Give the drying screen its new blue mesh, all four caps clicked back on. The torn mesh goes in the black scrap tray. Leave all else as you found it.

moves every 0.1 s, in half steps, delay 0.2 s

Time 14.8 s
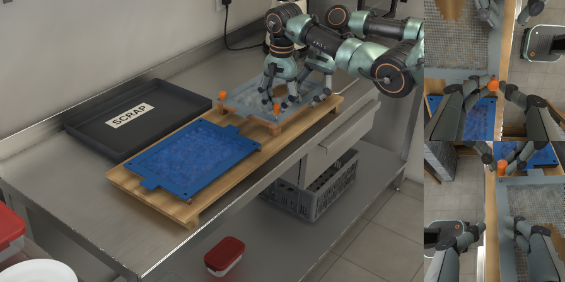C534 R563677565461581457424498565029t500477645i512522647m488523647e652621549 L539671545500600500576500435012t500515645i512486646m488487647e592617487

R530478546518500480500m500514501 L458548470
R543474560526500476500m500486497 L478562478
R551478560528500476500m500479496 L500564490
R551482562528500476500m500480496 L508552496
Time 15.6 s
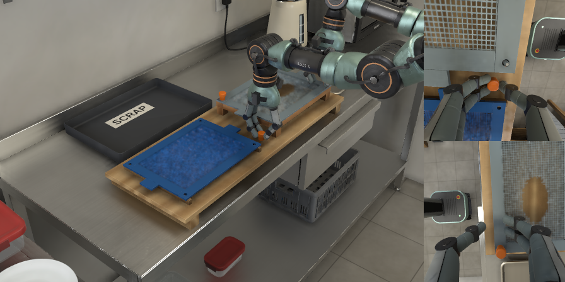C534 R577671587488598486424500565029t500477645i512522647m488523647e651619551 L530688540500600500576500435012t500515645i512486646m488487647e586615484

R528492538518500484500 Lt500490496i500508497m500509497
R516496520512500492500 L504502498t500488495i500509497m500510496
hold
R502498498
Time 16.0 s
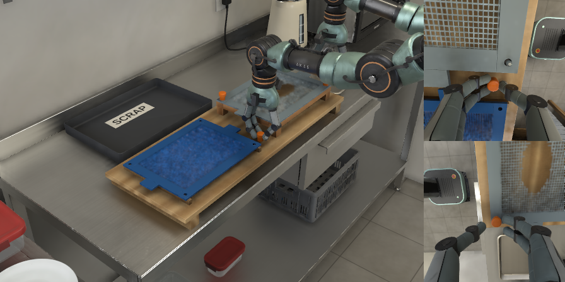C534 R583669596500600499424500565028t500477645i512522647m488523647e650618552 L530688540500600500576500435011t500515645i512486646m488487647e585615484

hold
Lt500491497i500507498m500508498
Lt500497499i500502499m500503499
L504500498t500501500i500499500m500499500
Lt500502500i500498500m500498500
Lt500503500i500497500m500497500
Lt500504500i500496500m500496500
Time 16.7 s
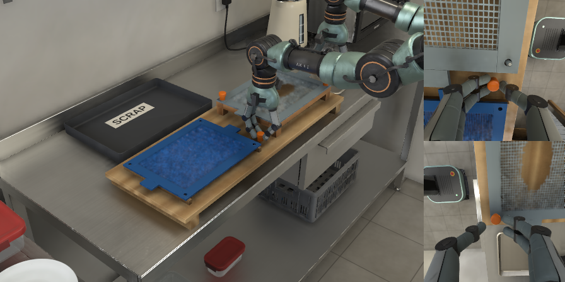C534 R583669596500600500424500564028t500477645i512522647m488523647e650618552 L530688540500600500576500435014t500516645i512485646m488486647e585615484

Lt500507500i500493500m500492500
Lt500505500i500495500m500494500
L504492496
L504470496
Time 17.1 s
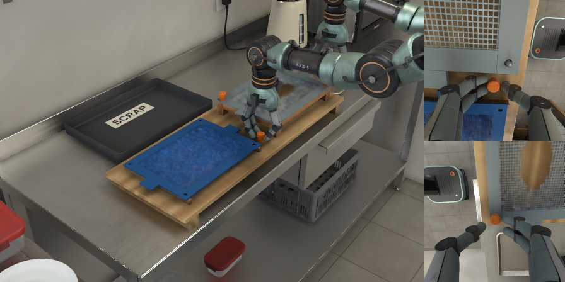C534 R583669596500600500424500564028t500477645i512522647m488523647e650618552 L530689540500600500576500435027t500523645i512479646m488479647e586615484

L504448498
L508428504502500498500
L516422510504500496500
L540444530514500488500
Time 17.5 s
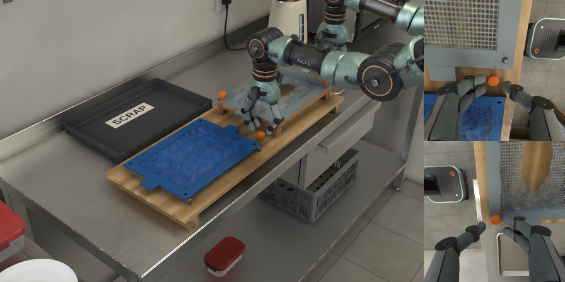C534 R583669596500600500424500564028t500477645i512522647m488523647e650618552 L531680540501600501576500435029t500523645i512478646m488478647e587617483

L565476553522500480500
L579500563526500476500
L581504567528500476500
L581506565530500474500
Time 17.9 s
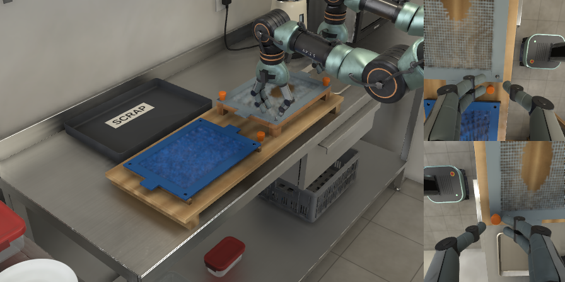C534 R583669596500600500424500564028t500477645i512522647m488523647e650618552 L542673550512598514576500435029t500523645i512478646m488478647e591618484

R502500500 L579506565530500474500
R502514500 L577508563528500476500
R500530502 L575508561526500478500
R502538500 L564516549522500482500
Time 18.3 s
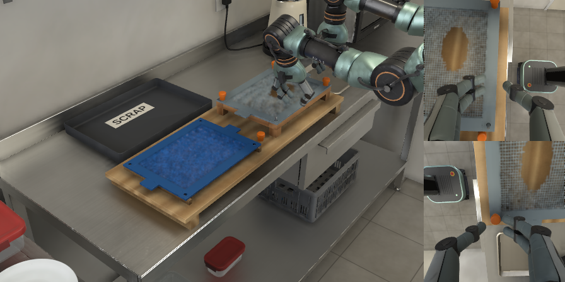C534 R583670596500600500423500564028t500477645i512522647m488523647e650618552 L558675564529590533576500435029t500523645i512478646m488478647e596620485

R502532500 L544524530516500488500
R502518498 L524532512
R502506498 L514538498502500496500
L512538490
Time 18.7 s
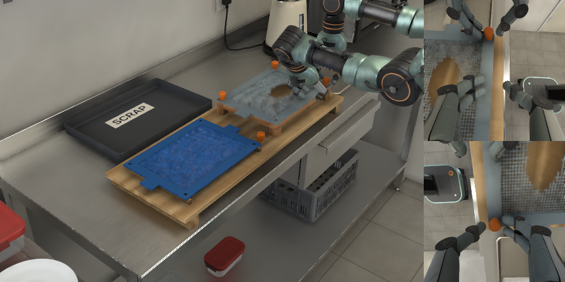C534 R583677596500600500423500564028t500477645i512522647m488523647e650618553 L568677572536582544576501435027t500523645i512478646m488480645e598621486

L510536488496500496500
L510536490m500496504
Lm500496505
Lm500494506
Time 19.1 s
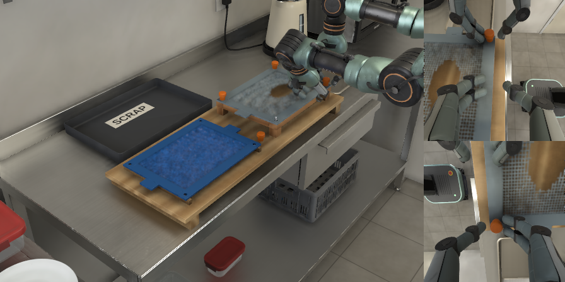C534 R583677596500600500423500564028t500477645i512522647m488523647e650618553 L568678573535581546576504436027t500523645i512478646m488481643e598621486

Lm500493507
Lm500492507
R500498502 Lm500491507
Lm500490507
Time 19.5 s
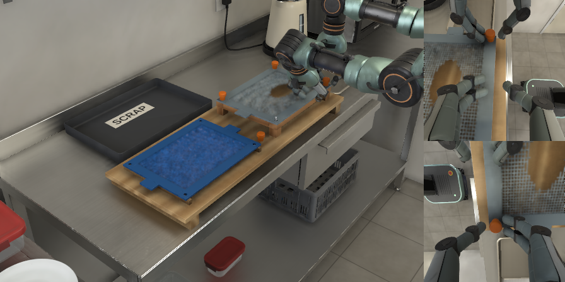C534 R583677596500600500424500564028t500477645i512522647m488523647e650618553 L567678573535581547576504436027t500523645i512478646m488482644e598621486

Lm500489507
Lm500488507
Lm500487507
R500502504t500505500i500495500m500495500 Lm500486507
R498504504 Lm500485507
Ri500495500m500495500 Lm500484507
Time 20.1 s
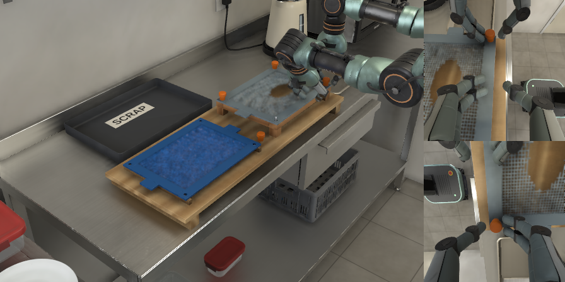C534 R583677596500600500423500564028t500477645i512522647m488522647e650618553 L567678572535581547576504436027t500523645i512478646m488482645e598621486

Rt500505500i500495500m500495500
R500500502i500495500m500495500 Lm500483507
Rt500504500i500495500m500495500 Lm500482506
Rt500501500i500499500m500498500
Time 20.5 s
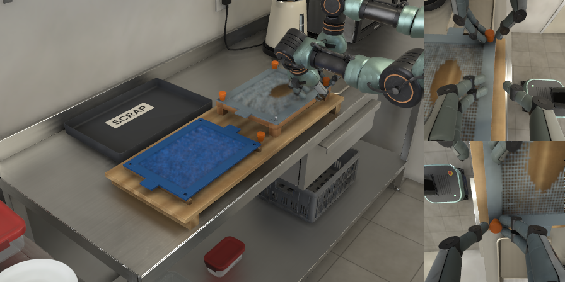C534 R583677596500600500424500564016t500483645i512516647m488517647e650617554 L567677572535581547576504436027t500523645i512478646m488481646e598621486

Rt500516492i500487494m500486494 Lm500481506
Rt500531481i500475487m500474486 Lm500480506
Rt500540470i500466480m500465479 Lm500479506
R500498504t500538472i500468481
R500494504m500466481 Lm500478506
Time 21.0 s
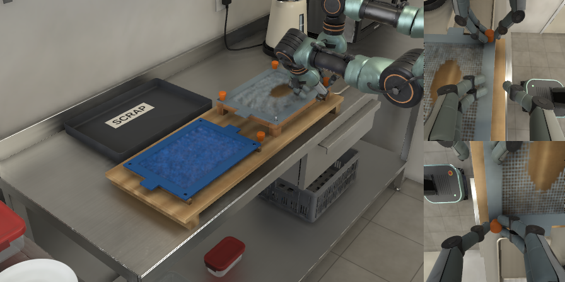C534 R583677596500600500424500564010t500487644i512513646m488514646e650617554 L567677572535581547576504436027t500523645i512478646m488481646e598621486

R500490504t500537474i500469482 Lm500477506
R500486504
R500484504 Lm500476506
Lm500475505
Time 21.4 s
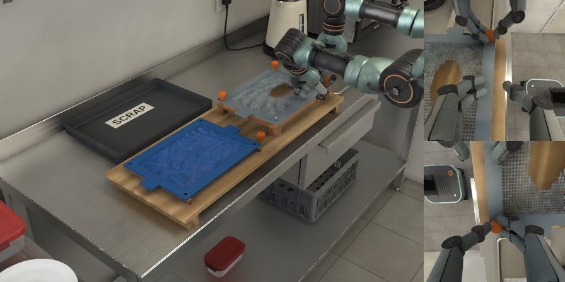C534 R583677596500600500424500564009t500488643i512512646m488515646e650618553 L567677572535581547576504436027t500523645i512478646m488481646e598622486

R498498504
R496498506 Lm500476505
hold
R498500504
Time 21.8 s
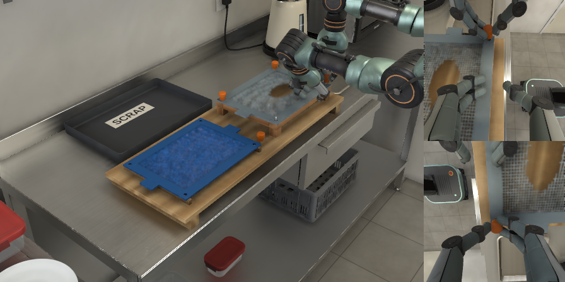C534 R583674596500600500424499564009t500488643i512512646m488515646e650617554 L568677572535581547576504436028t500523645i512478646m488478646e598622486

R500500504
R500498504
hold
R498500504
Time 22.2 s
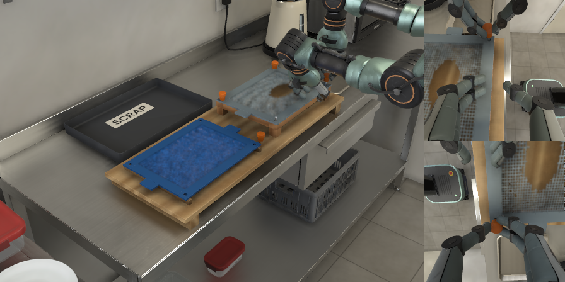C534 R584673596500600500424500564009t500488643i512512646m488515646e650617553 L568677572535581547576504436028t500523645i512478646m488479646e599622486

R498500504
R498498504
R498498504 Lm500477506
Rm500465480
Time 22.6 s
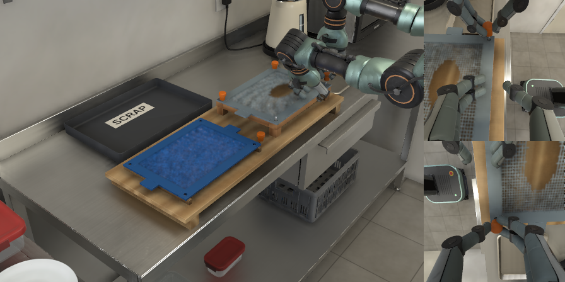C534 R584673596500600500424500564009t500488643i512512646m488515646e650617553 L568677572535581547576504436028t500523645i512478646m488479646e598622486

R498498504
R498492506
R498492506
hold
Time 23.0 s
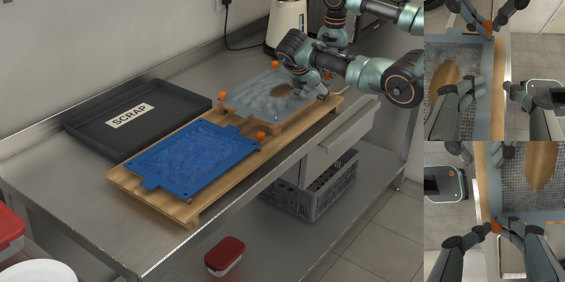C534 R584672596500600500424500564009t500488643i512512646m488514646e650617553 L568677572535581547576504436028t500523645i512478646m488479646e598622486

R498502504
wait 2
R498502504
hold
R498504506
R496506508
hold
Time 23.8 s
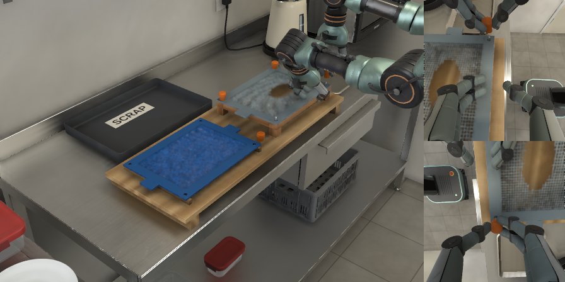C534 R583671596500600500423500564009t500488643i512512646m488514646e649617553 L568677572535581547576504436028t500523645i512478646m488479646e598622486

hold
hold
R510502524t500534477i500470483m500467481 L504516496
R520508544t500530482i500474486m500471484 L498496492490500496500
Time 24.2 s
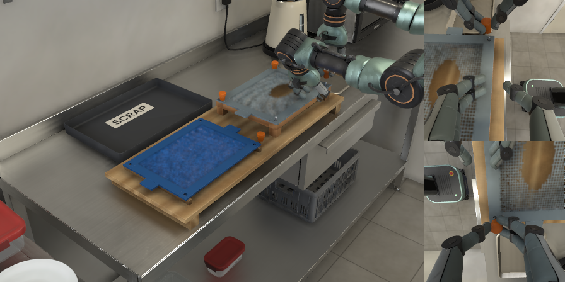C534 R583671596500600500423500564009t500488643i512512646m488514646e649617554 L568677572535581547576504436028t500523645i512478646m488479646e598622486

R522530550t500525486i500478489m500475487 L478488482482500504500
R516554536t500520490i500483492m500479490 L460484464476500514500m500487501
R512562514t500515494i500486494m500483493 L449478448472500522500m500508498
R508558498t500514495i500488495m500485494 L447478437472500524500m500518496
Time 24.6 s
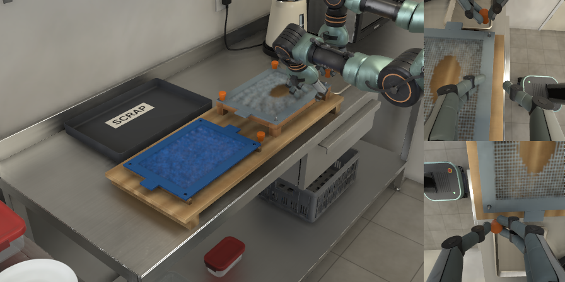C534 R586678606500600500424500564010t500487644i512512646m488515646e652616559 L564676569532587537576500436039t500523645i512478646m488458652e598621486

R504546492t500513495i500489496m500486494 L447478437472502524500m500518496
R502534496t500513495i500490496m500487494 L447482441470502524500m500512497
R502520498t500512495i500491497m500488495 L445486445470500526500
Ri500492497 L445488447470500526500
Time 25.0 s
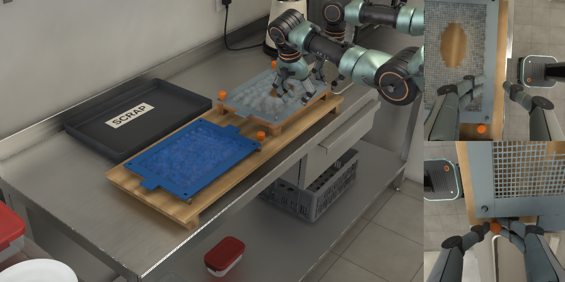C534 R587688605500600500423500564011t500485645i512512646m488514646e651615561 L552672556516597519576500435030t500523645i512478646m488476647e596620486

Rt500511496 L454490456476500522500
Rm500489496 L466492466482500516500
L484496480490500508500
L494496492
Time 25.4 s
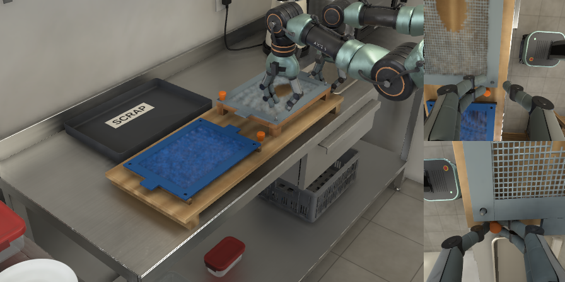C534 R587689606500600500424500564011t500485645i512512646m488514646e651615561 L542670547501600502576500435029t500523645i512478646m488478647e595618487

hold
Ri500493497
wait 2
L504498498
L508498496
hold
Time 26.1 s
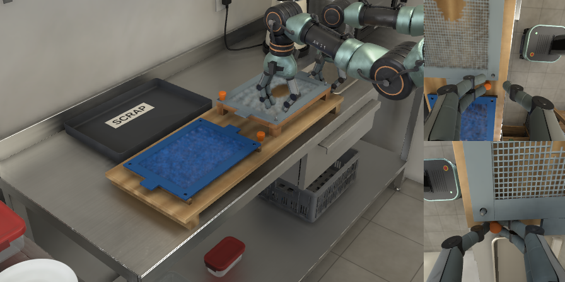C534 R587689606500600500424500564011t500485645i512512646m488514646e651615561 L541670546500600500576500435029t500523645i512478646m488478647e595618487

L504498498
hold
hold
R504500498t500510496m500490496
R504498498t500504498i500497499m500496498
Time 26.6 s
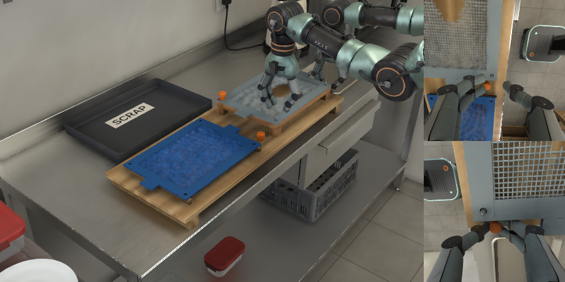C534 R587689606500600500424500564011t500485645i512512646m488514646e651615561 L541670546500600500576500435029t500523645i512478646m488478647e595619487

Rt500499500i500501500m500501500
Rt500498500i500502500m500502500
Rt500497500i500503500m500503500
Rt500496500i500504500m500504500
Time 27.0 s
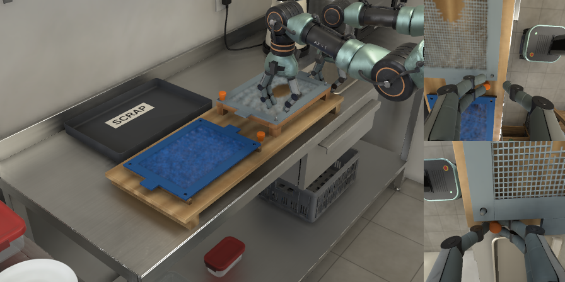C534 R587689606500600500424500564014t500484645i512514646m488516646e652615560 L541670546500600500576500435029t500523645i512478646m488478647e595619487

Rt500494500i500507500m500506500
R502494498m500504500
R502478498
R502458498
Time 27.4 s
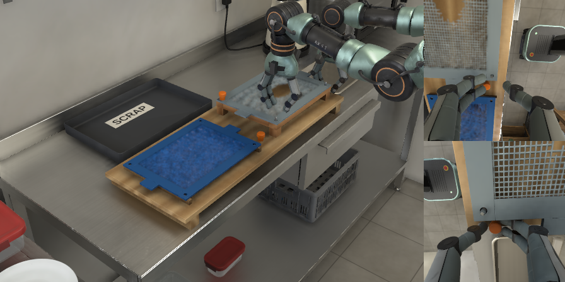C534 R587689606500600500424500564025t500478645i512520646m488521646e652615560 L541670546500600500576500435029t500523645i512478646m488478647e595619487

R502436496
R502424492
R494428478
R488442460
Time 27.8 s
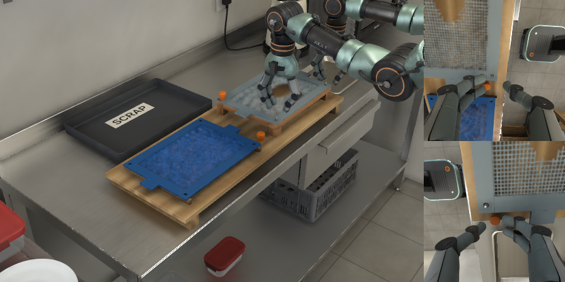C534 R587677606500600500424500564028t500477645i512521646m488522646e652617559 L541670546500600500576500435029t500523645i512478646m488478647e595619487

R486468454
R488488458
R494496474 L502498498
R498498490
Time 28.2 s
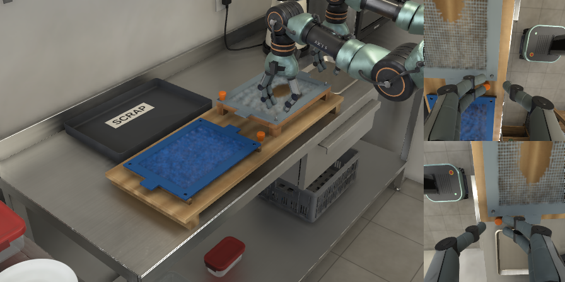C534 R584670598500600500424500564028t500477645i512521646m488522646e650618553 L541670546500600500576500435029t500523645i512478646m488478647e595619487

hold
hold
hold
hold
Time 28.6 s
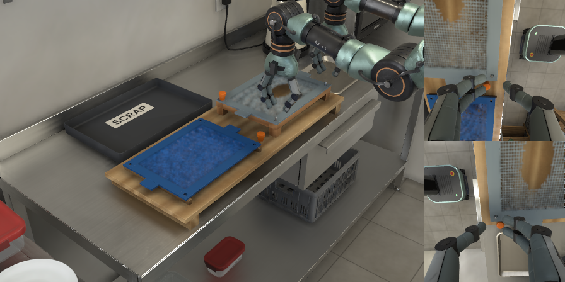C534 R584670597500600500424500564028t500477645i512521646m488522646e650618552 L541670546500600500576500435029t500523645i512478646m488478647e595619487

R504496496
R506494494
R506494492
hold
hold
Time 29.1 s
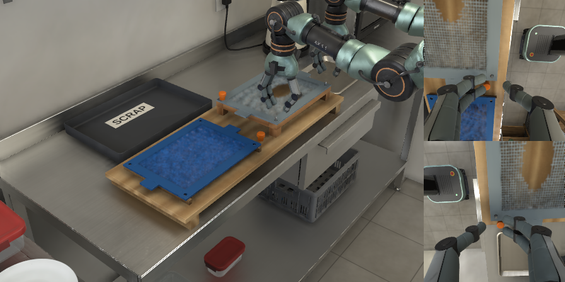C534 R584669596500600500424500564028t500477645i512521646m488522646e650619552 L541670546500600500576500435029t500523645i512478646m488478647e595619487

hold
B502500500
B510500500
B523499500
B535499499
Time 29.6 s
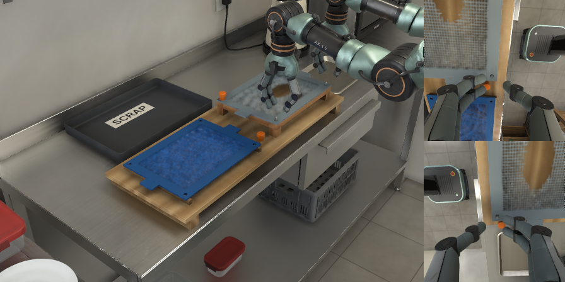C534 R584669596500600500424500564028t500477645i512521646m488522646e649619552 L541670546500600500576500435029t500523645i512478646m488478647e594619488

B544499499
B551500499
B552500500
B550500500
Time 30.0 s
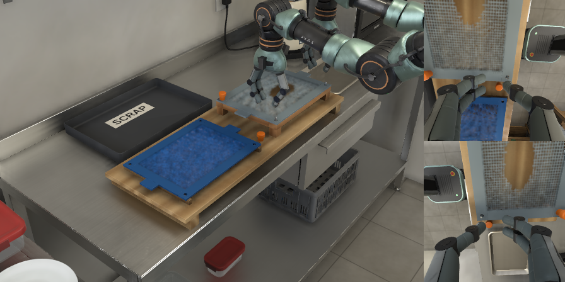C534 R573669606500600500424500565028t500477645i512521646m488522646e637618564 L530670556500600500576500435029t500523645i512478646m488478647e581618500

B545499500
B537499499
B526500499
B514500500
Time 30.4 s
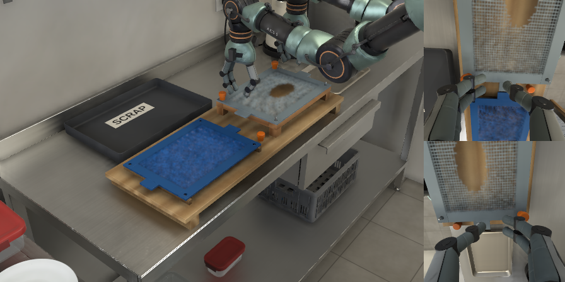C534 R557670620500600500424500565028t500477645i512521646m488522646e623619576 L514670570501600500576500435029t500523645i512478646m488478647e568619512

hold
hold
hold
hold
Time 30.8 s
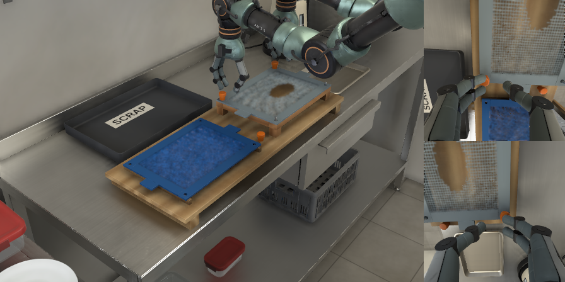C534 R553670623500600500424500565028t500477645i512521646m488522646e620619578 L510670573501600500576500435029t500523645i512478646m488478647e565619514

hold
hold
hold
hold
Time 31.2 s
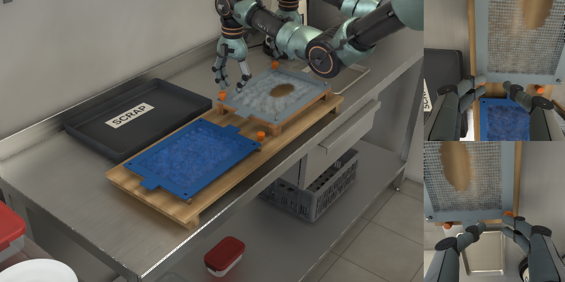C534 R554669623500600500424500565028t500477645i512521646m488522646e620619579 L511670573500600500576500435029t500523645i512478646m488478647e565619514

hold
hold
R492500486494500506500
R478504472488500510500
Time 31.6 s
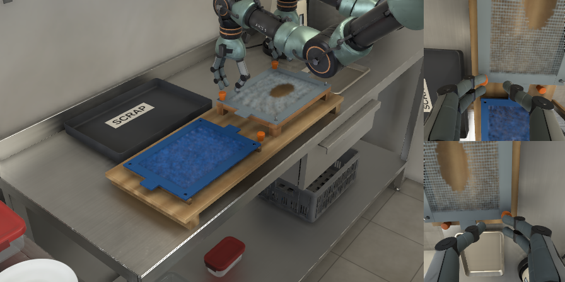C534 R554669623500600500424500565028t500477645i512521646m488522646e620619578 L511670573500600500576500435029t500523645i512478646m488478647e565619514

R466508458480500516500
R459508446476500522500
R457510440474500524500
R455510440472500524500 L500498498
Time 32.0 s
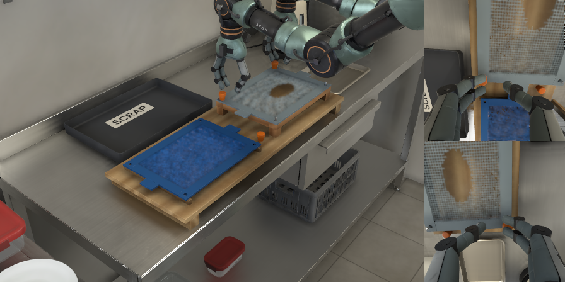C534 R548671617492599490424500565028t500477645i512521646m488522646e620619578 L511670573500600500576500435029t500523645i512478646m488478647e565619514

R457508442472500522500 L488504504
R457510444474500522500 L476512512
R457512444474500524500 L474520514
R457512446474500522500 L480524510
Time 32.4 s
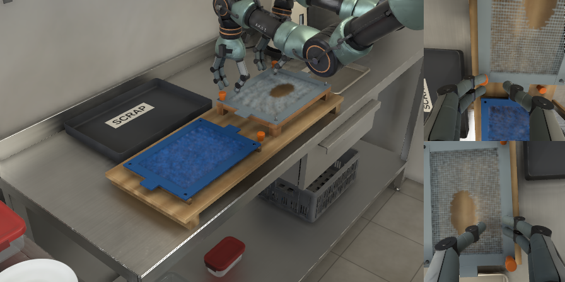C534 R538673604476593471424501565028t500477645i512521646m488522646e619619578 L509671574500600500576500435028t500523645i512478646m488478647e562616515

R470518456480502518500 L490526502
R484524470488500512500 L500522500
R500534482 L504512498
R506534490498500502500i500501501 L504502498
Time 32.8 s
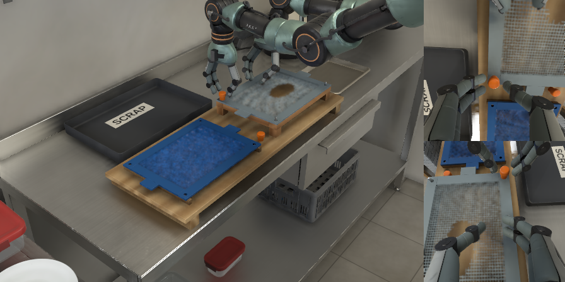C534 R530677594464583457424501565028t500477645i512521646m488522646e619618578 L505676576501600500576499435028t500523645i512478646m488478647e558613516

R510534492m500503502
Rm500504503
R512532492m500504505
Rm500505506
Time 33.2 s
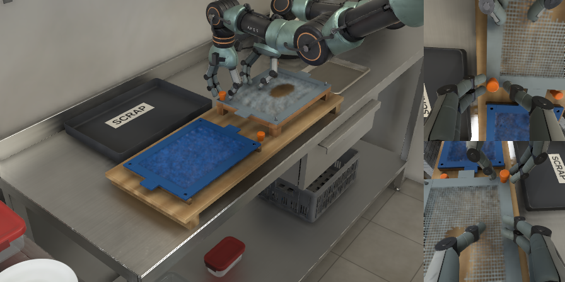C534 R529678593460581457424497565027t500477645i512522647m488519643e619618578 L506677576500600500576500435028t500523645i512478646m488478647e558612516

Rm500507506
Rm500508507
Rm500510507 L498498500
Rm500511507 L496498500
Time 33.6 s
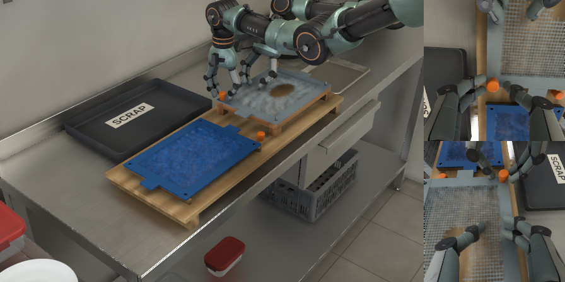C534 R528678594460581458424496565026t500477645i512522647m488518643e619618578 L506677576500600500576500435028t500523645i512478646m488478647e558612516

Rm500512507
Rm500513507 L496500502
R512534490
Rm500515507
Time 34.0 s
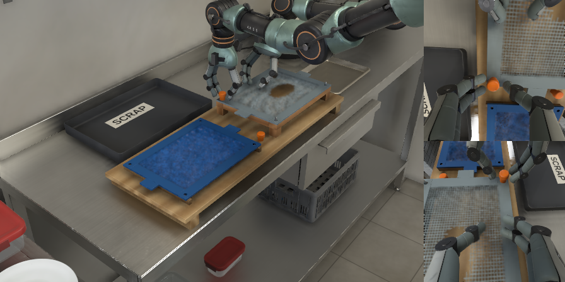C534 R529678594460581458424496565026t500477645i512522647m488518645e619618578 L505677576500600500576500435028t500523645i512478646m488478647e557612516

Rm500516506 L498502500t500496500i500505500m500506500
Rm500517506 L498504500
Rm500518506 Lt500496500m500506500
Rm500518506 L498502502t500496500i500505500m500506499
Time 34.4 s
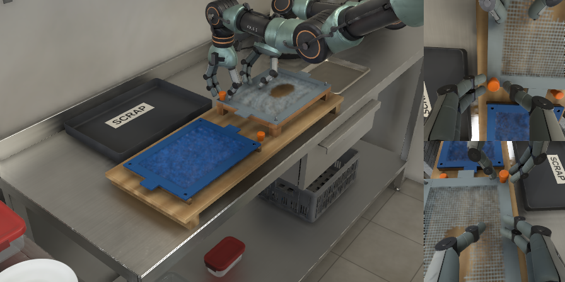C534 R529677594460581458424496565026t500477645i512522647m488518646e619618578 L505677576500600500576500435025t500522645i512480647m488480647e557611517

Rm500519506 Lt500496500i500505500m500506499
Rm500520506 Lt500496500i500505500m500501499
Rm500521506 Lt500501500i500505500
Rm500522506 Lt500492497i500506497m500507497
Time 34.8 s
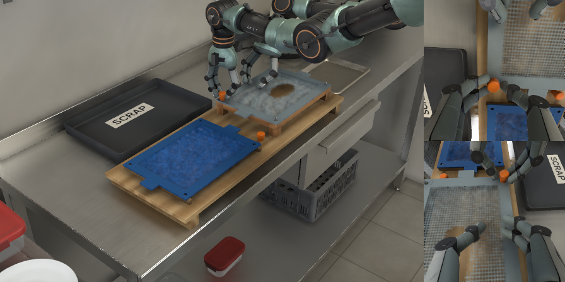C534 R529677594460581458424496565027t500477645i512522647m488518646e619618578 L505677576500600500576500435015t500517645i512485647m488485647e557611517

Rm500522506 Lt500477488i500518491m500520491
Rm500523506 Lt500469482i500524487m500526488
L498498500t500471483
Rm500524506 L498494500t500472484i500522489
Rm500525506 L498490500t500471482i500524488m500526487
